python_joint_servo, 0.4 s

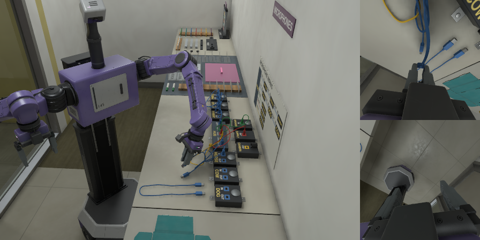R joints 80 98 127 120 -14 -148 86, 346 -428 290, 0 0 -100, 0 -100 0, 94. L joints 114 15 42 72 -10 -72 119, 570 81 103, -14 -28 -95, 95 -32 -4, 15. Torso joints 726. Base. Camera 1266 -613 951, -61 58 -54, 69 72 0
right.servo_j([1.395, 1.703, 2.223, 2.093, -0.248, -2.583, 1.502])
right.gripper.move(0.094)
left.servo_j([1.991, 0.263, 0.729, 1.254, -0.179, -1.253, 2.069])
left.gripper.move(0.015)
torso.move(0.726)
base.move(0.000, 0.000, 0.000)

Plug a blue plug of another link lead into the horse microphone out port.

right.servo_j([1.394, 1.701, 2.226, 2.091, -0.244, -2.588, 1.507])
left.servo_j([2.239, 0.198, 0.477, 1.552, -0.739, -0.962, 2.026])
left.gripper.move(0.000)
